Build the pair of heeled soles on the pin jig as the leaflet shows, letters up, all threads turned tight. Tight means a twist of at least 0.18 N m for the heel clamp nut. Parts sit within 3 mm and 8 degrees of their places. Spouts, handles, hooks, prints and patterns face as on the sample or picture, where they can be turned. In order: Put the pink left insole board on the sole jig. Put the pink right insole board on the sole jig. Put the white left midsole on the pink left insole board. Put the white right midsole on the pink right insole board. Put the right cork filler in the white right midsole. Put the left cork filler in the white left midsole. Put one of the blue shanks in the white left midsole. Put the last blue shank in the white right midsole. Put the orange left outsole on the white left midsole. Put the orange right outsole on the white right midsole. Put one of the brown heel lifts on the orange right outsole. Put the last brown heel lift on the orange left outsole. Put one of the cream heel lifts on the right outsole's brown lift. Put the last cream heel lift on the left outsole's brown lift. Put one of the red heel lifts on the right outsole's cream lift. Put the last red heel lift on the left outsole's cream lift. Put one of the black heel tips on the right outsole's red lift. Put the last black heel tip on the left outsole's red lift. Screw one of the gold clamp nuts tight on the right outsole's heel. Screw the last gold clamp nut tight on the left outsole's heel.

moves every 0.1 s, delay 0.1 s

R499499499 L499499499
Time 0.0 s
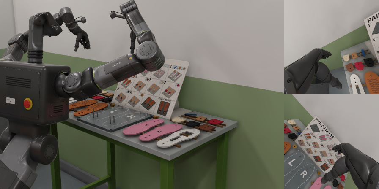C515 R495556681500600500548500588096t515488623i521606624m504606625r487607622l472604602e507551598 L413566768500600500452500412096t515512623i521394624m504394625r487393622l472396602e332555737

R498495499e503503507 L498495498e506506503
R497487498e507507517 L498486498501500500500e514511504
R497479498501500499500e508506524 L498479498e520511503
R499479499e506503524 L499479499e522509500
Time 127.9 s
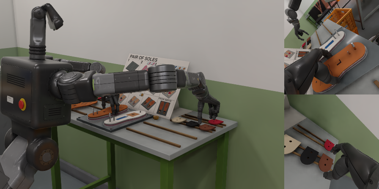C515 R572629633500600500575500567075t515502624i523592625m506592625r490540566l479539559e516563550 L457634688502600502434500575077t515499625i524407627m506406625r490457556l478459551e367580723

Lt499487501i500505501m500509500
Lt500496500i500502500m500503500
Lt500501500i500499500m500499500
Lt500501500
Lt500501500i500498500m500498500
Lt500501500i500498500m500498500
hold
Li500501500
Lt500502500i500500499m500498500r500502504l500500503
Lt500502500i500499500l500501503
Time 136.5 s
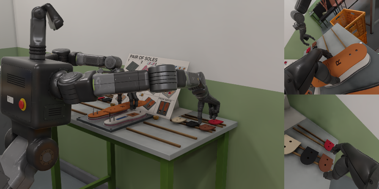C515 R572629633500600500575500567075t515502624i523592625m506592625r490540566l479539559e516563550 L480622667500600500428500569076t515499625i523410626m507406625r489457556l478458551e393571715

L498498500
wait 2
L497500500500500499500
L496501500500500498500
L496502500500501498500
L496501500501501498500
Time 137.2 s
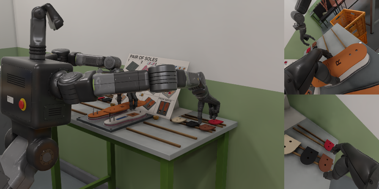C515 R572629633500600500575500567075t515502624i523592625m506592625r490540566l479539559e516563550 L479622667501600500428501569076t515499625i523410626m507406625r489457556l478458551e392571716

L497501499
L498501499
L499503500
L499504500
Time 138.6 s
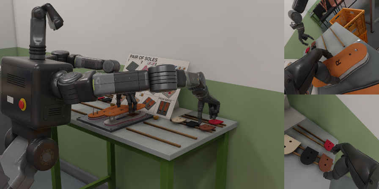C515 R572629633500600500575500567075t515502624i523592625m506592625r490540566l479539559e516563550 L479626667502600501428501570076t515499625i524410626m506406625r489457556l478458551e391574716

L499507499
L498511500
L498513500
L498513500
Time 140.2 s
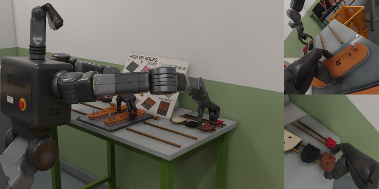C515 R573636633500600500575500567071t515504624i523590625m506590625r490540566l479539559e517565550 L479635667503600501428501570080t515501625i524409626m506404625r489457556l478458551e391577716

Rt500506500i500495500m500495500 L499493500t500502500i500496500
R498500500t500506500i500495500m500495500 L498485500t500499500i500501500m500504501r501503510l501503508
Rt500506500i500495500m500495500 L496472504500498500500t500497499m500505500
Rt500502500i500499500m500499500 L493465510500495500500m500505500
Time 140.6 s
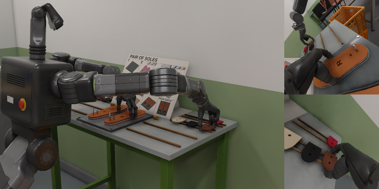C515 R573638633500600500575500567063t515508624i523586625m506586625r490540566l479539559e517566551 L479631667503600502428501570082t515502625i524407626m506404625r490459561l478460555e391575717

Rt500507500i500497500m500497499r500500499 L488467522500490500500t500497500
Rt501513500i500495500m500495499r500500497l501500498 L481479532500486501500t500497501i500502500m500503500e472483510
Rt501516499i500493500m500493499 L476490543500481501500t500499500i499500500m500501500e462488512
Rr500500497l501501497 L472497549499478500500i500499500e458492511
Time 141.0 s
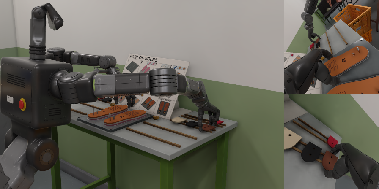C515 R572638633500600500575500567061t515509624i524586625m506585625r490540565l479539559e517566551 L475621674503600502420501560076t515499625i524409626m506408625r490460566l479461559e384569719

Rt501516499i499492500m500492499r500500497l501500497 L471501552499477500500e455496510
R499497500 L471502552500477500500
R498492500r500500497l500500498e500496501 L472502551500477501500
R496485500e499492499 L472500551500477501500
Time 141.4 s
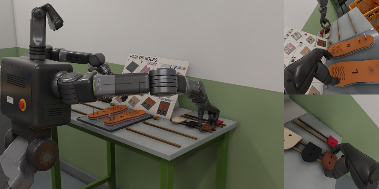C515 R572638633500600500575500567060t515510624i523585625m506585625r490540561l480539555e517567551 L464621695502600502406501533076t515499624i524408626m506408625r490460566l479461559e366567723

R487476502500499499500r500501497l500500498e498489495 L471501551500477500500
R477472503 L470502551500477500500
R462475506500499500500r500501498l500501498 L470501551500477500500
R450485507 L471501552500477500500
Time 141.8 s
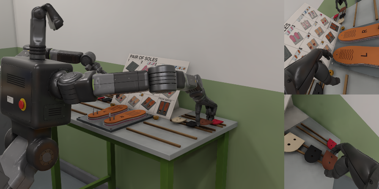C515 R567629634501600500574499567060t515510624i523585625m506585625r490541558l479539553e516562546 L452622718501600501400501497076t515499624i524408626m506408625r490460566l479461559e348567723

R442492508500499500500 L472501552500476500500
R441494508500499500500r499501499l500501499e498493494 L472502552499476501500e481500497
R441494508500498500500 L471501552499477501500e484499497
R442494508 L471501552500477500500e486500497
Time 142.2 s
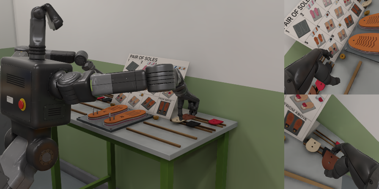C515 R547626637501600500573499568060t515510624i523585625m506585625r490541557l479540552e514561543 L442622736500600501405500469076t515499624i524408626m506408625r490460566l479461559e341568723

R442495508499499501500r500502499l500501499 L471501551500477500500e488501497
R441494508500499501500 L472501551501477500500e493499498
R441495508500498501500 L472502551500477500500
R441496508 L473502550500477500500
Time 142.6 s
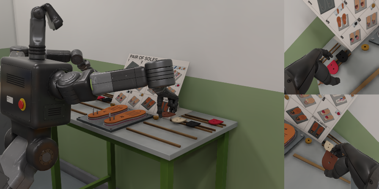C515 R521624640501600500572499569060t515510624i523585625m506585625r490543556l478542551e515557547 L429624760500600500422500438076t515499624i524408626m506408625r490460566l479461559e335568721

R443495508 L476504544500480500500
R442495507499499500500 L480508535501484500500
R442495507e500485540 L487512521501490500500
R442495507500498500500e497484545 L494512510501495500500
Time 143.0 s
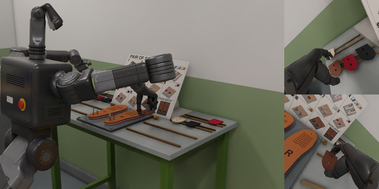C515 R501622644501600500571499570060t515510624i523585625m506585625r490543556l478542550e516554556 L421626775500600499439499421076t515499624i524408626m506408625r490460566l479461559e335569721

R442495508e495483549
R443496507500499501500e491485553 L500502500
R446497506500499501500
R452499506
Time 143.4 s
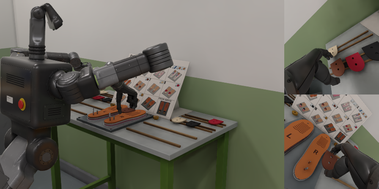C515 R475621647501600500570499572060t515510624i523585625m506585625r490543556l478542550e512547581 L420629778500600500443500418076t515499624i524408626m506408625r490460566l479461559e336571722

R466503504 L500498498
R480506502
R492505499
hold
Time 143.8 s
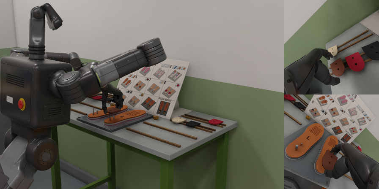C515 R463622649501600500569500572060t515510624i523585625m506585625r490543556l478542550e509547593 L420630778500600500443500418076t515499624i524408626m506408625r490460566l479461559e336570722

R500500498500499500500
hold
hold
hold
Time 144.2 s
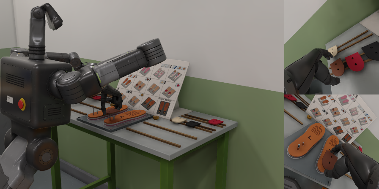C515 R462623649500600500569500573060t515510624i523585625m506585625r490543556l478542550e509547593 L420629778500600500443500418076t515499624i524408626m506408625r490460566l479461559e336570722

R501499499
R502500498 L501498498
R502500498
hold
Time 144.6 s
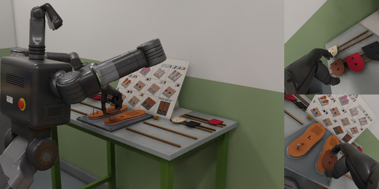C515 R463623649500600500569500573060t515510624i523585625m506585625r490543556l478542550e509547592 L420629778500600500443500418076t515499624i524408626m506408625r490460566l479461559e336570722

L501498498
hold
Rt500515499i500492500
R500498498
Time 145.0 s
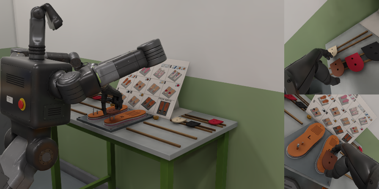C515 R463623649500600500569500573060t515510624i523585625m506585625r490543556l478542550e509547592 L420629778500600500443500418076t515499624i524408626m506408625r490460566l479461559e336570722

R500498498501500501500
R500498498
R500500498
R500502498
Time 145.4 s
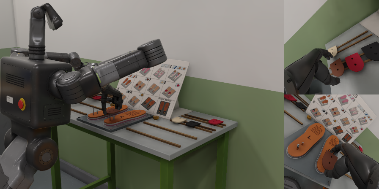C515 R463623649500600501569500573060t515510624i524585625m506585625r490543556l478542550e509548591 L420629778500600500443500418076t515499624i524408626m506408625r490460566l479461559e336570722

R500506498
R500506499
R500504499
R500500499e499498501
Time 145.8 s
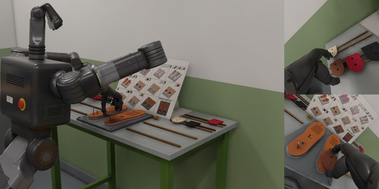C515 R463625649500600501569500573060t515510624i524585625m506585625r490543556l478542550e510549592 L420629778500600500443500418076t515499624i524408626m506408625r490460566l479461559e336570722

Re498497501
hold
hold
R500501499501500501500 L500505499t500498500i500501500m500502500
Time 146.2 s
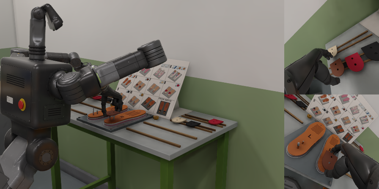C515 R463625649500600501569500573060t515510624i524585625m506585625r490543556l478542550e509548592 L420629778500600500443500418076t515499624i524408626m506408625r490460566l479461559e336571722

R501503499 L501513499t500496500
R501507499 L501518499t500491501i500503500m500504500r500499498l500500499
R500511499 L501516499t500498500i499500500m500501500r499500500l500500501e504503501
R500513499 L499512500t500501500i500501500
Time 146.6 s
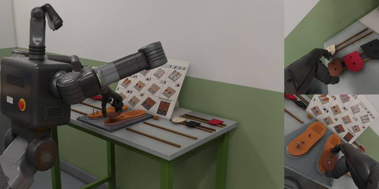C515 R463627649499600501569500573060t515510624i524585625m506585625r490543556l478542550e510550592 L420635778500600500443500418068t515493625i524410626m506411625r490460565l479461559e337572722

R500512498501500500500t501512499i500494500m500495500 L499507499t500500499i500502500m500503500r500500501l500500501
R500508498t500504500i500498500m500498500 Lt500496500i500504500m500505500
Rt500499500i500501500m500501500 L501500498i500504500
Rt500499500i500501500m500501500 Lt500495500i500504500m500505500
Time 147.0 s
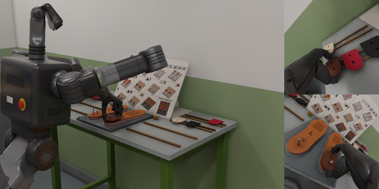C515 R463632649499600502569499573062t515508624i524586625m507586625r490543556l478542550e510554594 L420638778500600500443500418064t515492624i524413626m506414625r490460566l478461560e337573722

R500499499t500498500i500502500m500502500 Lt499500500i500504500m501500500
Rt500498500i500503500m500502500 Li500504500m500499500
R500498499t500496500i500504500m500504500 Lt500496500i500501500m500502500
R500493499t500496500i500502500m500502500r500499502l500499501 Lt501488500i500502500m500505500r500500498l501499498
